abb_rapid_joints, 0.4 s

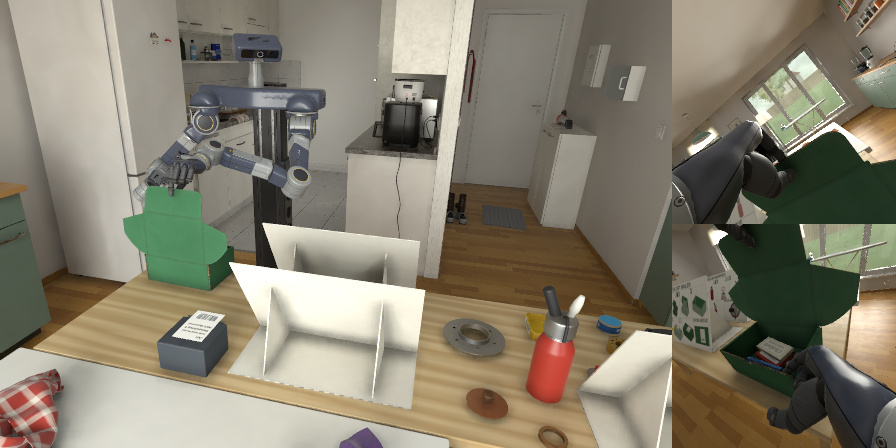R joints 64 44 -89 85 88 -42 9, 514 -99 85, -12 76 -64, 99 16 0, 33, tips 15 14 124, 15 80 125, 6 44 74, -10 40 66, -22 39 60. L joints 9 60 -64 85 -13 -68 64, 670 -7 299, 67 -1 -74, -74 1 -67, 0, tips 15 -34 124, 17 -48 124, 6 -44 65, -10 -41 58, -22 -41 52. Torso joints 603. Base. Camera 1740 725 687, -91 -20 -36, -23 97 3
T_ROB_R: MoveAbsJ [64.3,44.1,-89.0,85.5,88.4,-42.0,8.7], vmax, fine, tool0;
T_ROB_R: g_MoveTo 32.6;
T_ROB_R: Set_thumb [15.1,14.4,124.2];
T_ROB_R: Set_index [15.4,80.3,125.3];
T_ROB_R: Set_middle [6.4,43.8,74.2];
T_ROB_R: Set_ring [-9.9,40.0,66.5];
T_ROB_R: Set_little [-21.5,39.5,59.7];
T_ROB_L: MoveAbsJ [8.7,60.3,-63.6,84.5,-13.3,-68.3,63.7], vmax, fine, tool0;
T_ROB_L: g_MoveTo 0.0;
T_ROB_L: Set_thumb [15.4,-34.4,123.8];
T_ROB_L: Set_index [17.5,-47.5,124.2];
T_ROB_L: Set_middle [6.4,-43.8,64.8];
T_ROB_L: Set_ring [-9.7,-40.6,57.7];
T_ROB_L: Set_little [-21.5,-40.8,52.2];
Set_torso [603.0];
Set_base [0.0,0.0,0.0];

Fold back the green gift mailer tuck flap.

T_ROB_R: g_MoveTo 31.8;
T_ROB_R: Set_thumb [15.2,14.7,124.3];
T_ROB_R: Set_index [14.2,78.8,125.3];
T_ROB_R: Set_middle [6.7,43.7,74.2];
T_ROB_R: Set_ring [-9.9,40.0,66.6];
T_ROB_R: Set_little [-21.4,39.5,59.8];
T_ROB_L: MoveAbsJ [11.3,55.1,-68.9,86.6,-29.0,-64.3,73.1], vmax, fine, tool0;
T_ROB_L: Set_thumb [18.4,-63.7,110.6];
T_ROB_L: Set_index [22.3,-22.7,110.1];
T_ROB_L: Set_middle [6.4,-44.8,63.0];
T_ROB_L: Set_ring [-10.6,-41.8,56.4];
T_ROB_L: Set_little [-21.6,-42.0,50.6];
Set_base [0.0,-0.1,0.0];
